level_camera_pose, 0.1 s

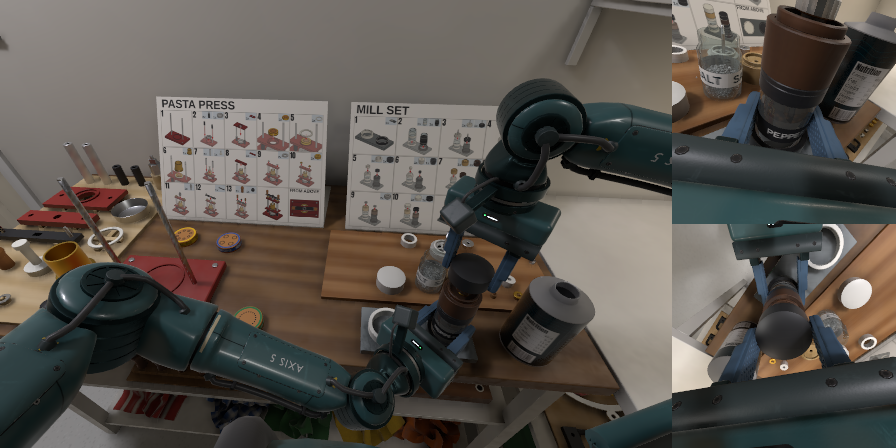R 188 313 276, 0 100 0, -74 0 67, 55. L 189 437 276, 75 18 64, 65 0 -76, 51. Base. Camera 493, 0 64 77, 100 0 0
R547578319500600500426500567055 L547609319575518564565500424051 B500500500

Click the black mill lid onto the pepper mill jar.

R547581319500600500426500567045 L547609319575518564565499424041
